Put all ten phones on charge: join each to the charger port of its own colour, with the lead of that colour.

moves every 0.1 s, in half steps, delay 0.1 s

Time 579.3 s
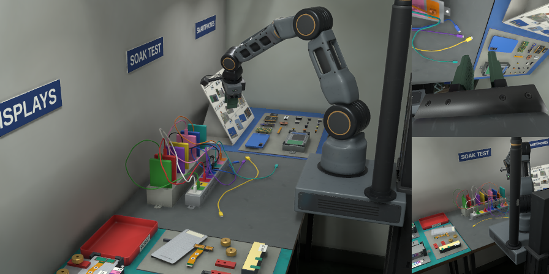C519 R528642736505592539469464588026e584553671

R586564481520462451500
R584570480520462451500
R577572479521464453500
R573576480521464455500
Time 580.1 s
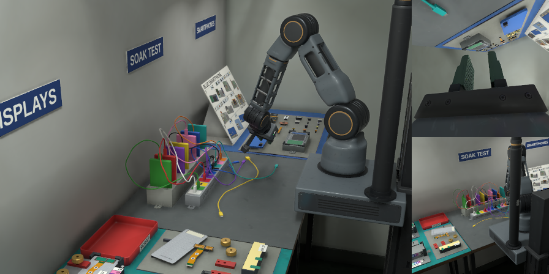C519 R562675727527561574411487544026e569563677

R542580487517470462500
R528566488511480478500
R517546493
R508524498499500498500
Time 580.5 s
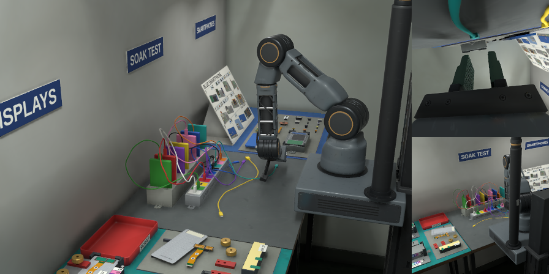C519 R569689725525550583404499529026e556579684

hold
hold
R500500500
R500502500500500500492
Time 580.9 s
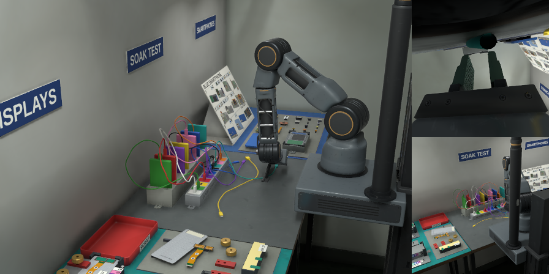C519 R569690725526550583405500530026e555580684

R500504500500498500500
R500508500500494500500
R500512500
R500512500
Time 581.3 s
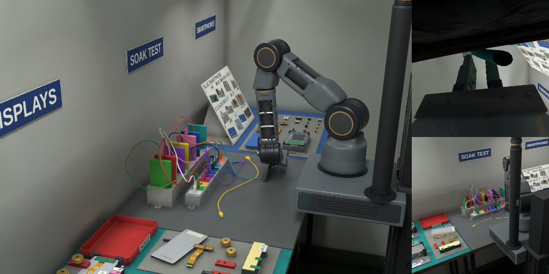C519 R569692725524550583404500528018e555582685

R500512500
R500510500
R498506501
hold
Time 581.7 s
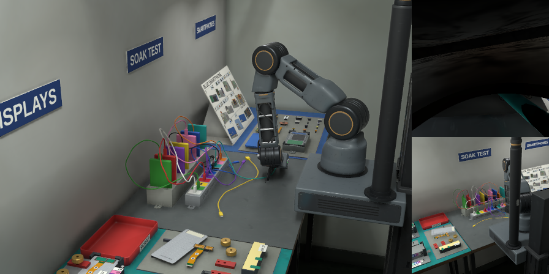C519 R569694725524550583404500528018e554584686

hold
R498502501501500502481
hold
hold
hold
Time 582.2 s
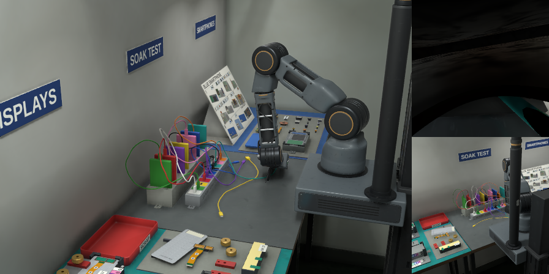C519 R570694725524549584404500528010e553584686

hold
hold
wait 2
R495480503490500503500
R485456506481500505500
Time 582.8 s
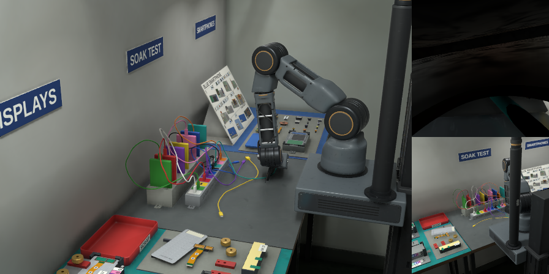C519 R569693725524550583404500528010e555581685

R472432510472500510500
R456418514462502512500
R448420516459502511500
R444426515461502510500
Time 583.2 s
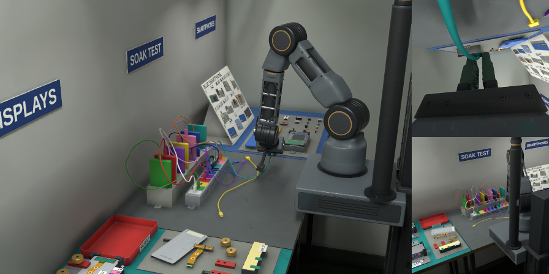C519 R561678727520570568404500528010e574560677

R443434513466500511500
R445440513468500511500
R443442513467500509500
R436440515465500509500
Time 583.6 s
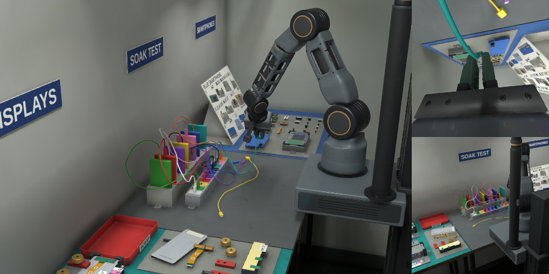C519 R549663730514586549404499529010e584554672

R425436514460500513500
R415432514455498516500
R405432517451498517500
R399434517446498516500
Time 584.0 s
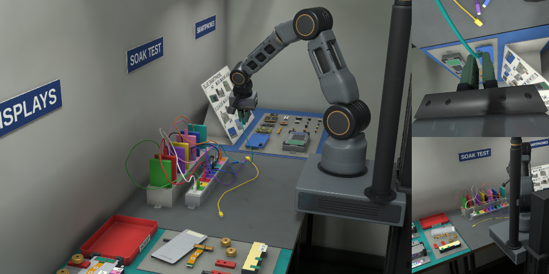C519 R532649734506598521404499529010e582556676

R395444518446500516500
R395456518447500518500
R403478516447500518500
R413500515450500515500
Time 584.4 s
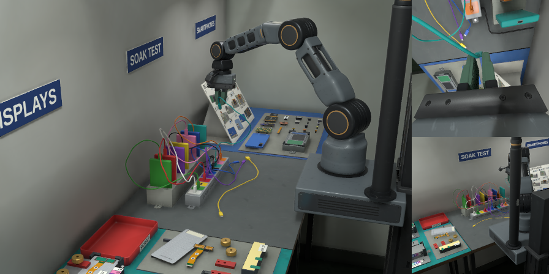C519 R509637738494598482404499529010e570571691

R426534511456500514500
R442570509466502511500
R464578505477502506500
R486564502
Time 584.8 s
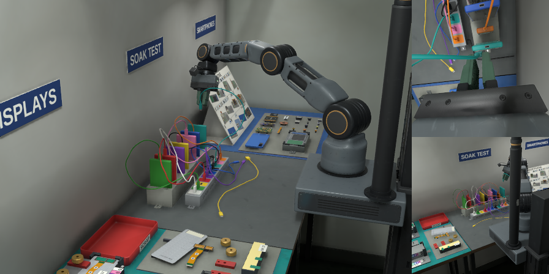C519 R494646740485588454405499530010e560596703

R498540499
hold
hold
hold
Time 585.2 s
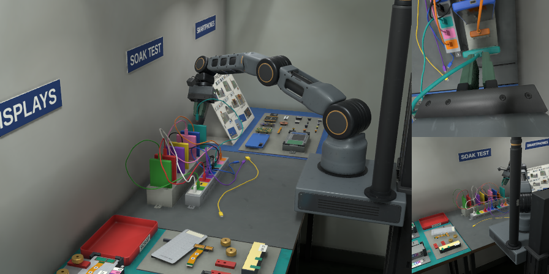C519 R493652740485586452405500530010e559598703

hold
hold
hold
hold
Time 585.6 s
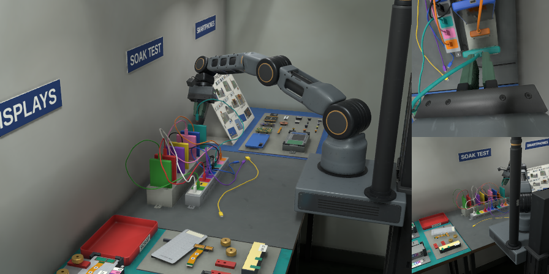C519 R493652740485587452405500530010e559598703

hold
hold
hold
hold
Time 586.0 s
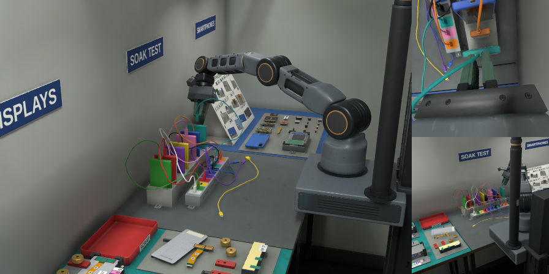C519 R493652740485587452405500530010e559598703

R500508500
R500516500
R498518501
R499512502
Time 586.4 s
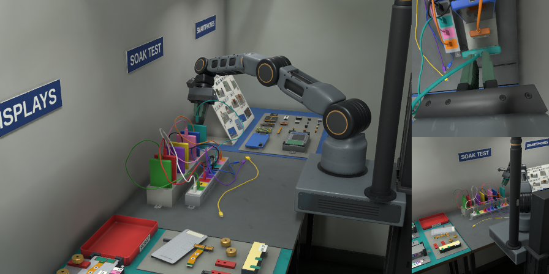C519 R493655740485587452405500530010e559599704

R500510500
R500516500502500499500
R500518500
R500522500501500498500
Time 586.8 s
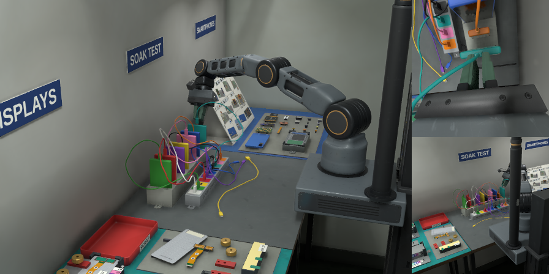C519 R493656740484587452405499530010e559600704

hold
hold
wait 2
R500508500
R500502500500500500510
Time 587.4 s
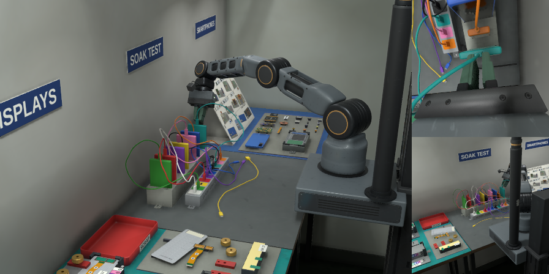C519 R493657740485587452405500530010e559600704

R500500500500500500506
hold
hold
hold
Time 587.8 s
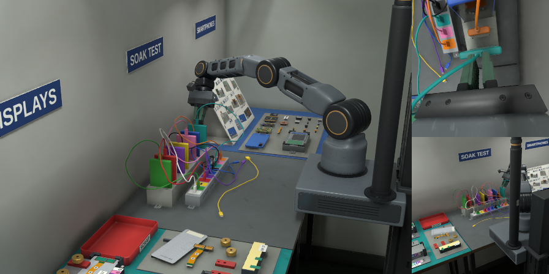C519 R493657740485586452405500530014e559600704

hold
R501496502
R505478509506498498500
R513458517515496500500
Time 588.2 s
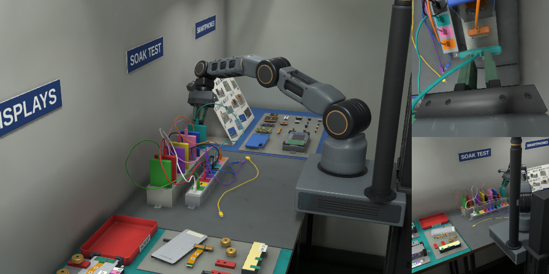C519 R494656741485587453405500530016e559599704

R531442523533490499500
R551438521549486499500
R566444513556484500500
R579458508560482499514
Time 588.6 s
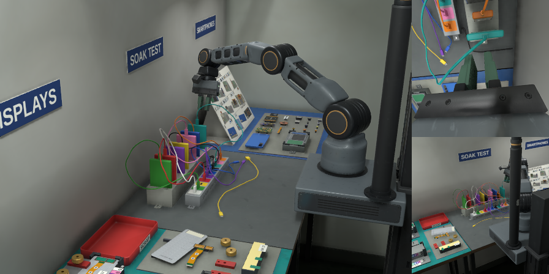C519 R501644745487597478403492521016e568576695

R585474502562482498500
R588484497562482498500
R589496493559484497500
R589506491559484497500
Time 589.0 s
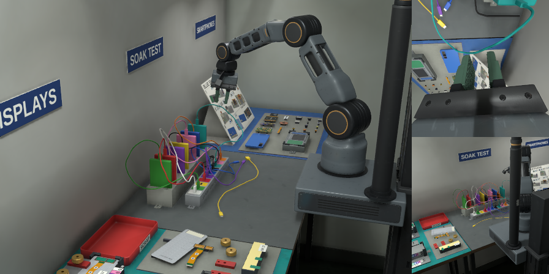C519 R520638746487597521401487502030e584556677

R578514491553486496500
R564516491545488498500
R550518493535490499500
R540518494529492499500
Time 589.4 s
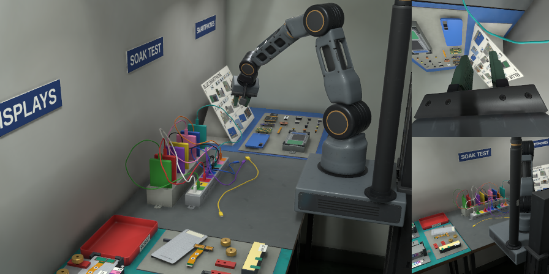C519 R536641744483583553402489486030e593549667

R530516496524494498500
R524516498520494499500
R524516498520494499500
R526520497521494501500
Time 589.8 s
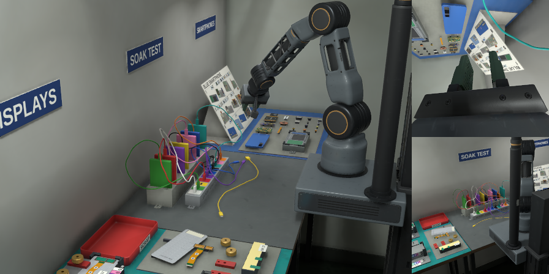C519 R543645743481573565402492479030e595549666

R526526497525494500500
R528536497527492499500
R528556497531490500500
R526582497533490501500
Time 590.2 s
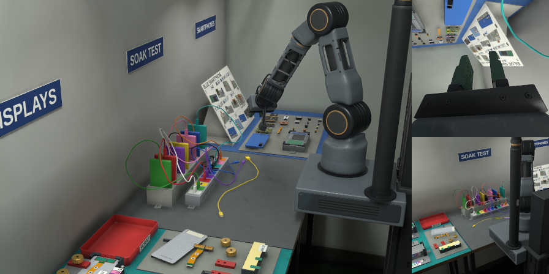C519 R549652742477560576404498474030e591551672

R507604502521492503500
R490618509
R473614515
R463602516
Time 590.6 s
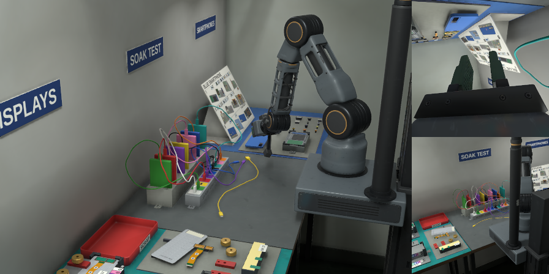C519 R550675743473550582405500469030e573569691

R464578512
R471550508
R485522504
R494506502
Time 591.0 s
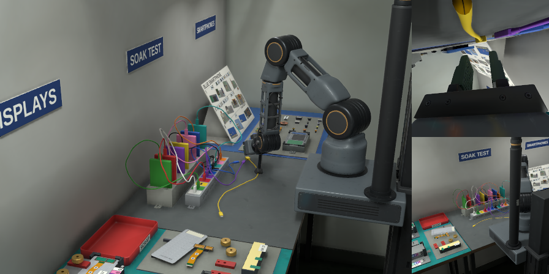C519 R543690745474550582405500469030e564581696

R500500500
hold
R500500500500498500491
R498504499502496499500
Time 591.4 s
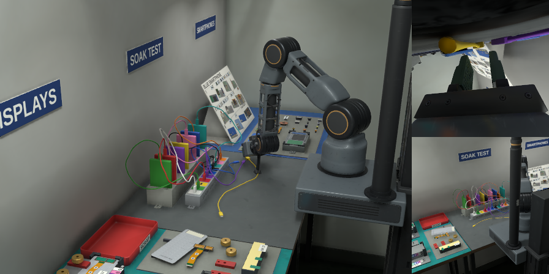C519 R543690745473550582405500469030e564581696

R498508499502496499500
R498510499500496500500
R500512500
R500512500
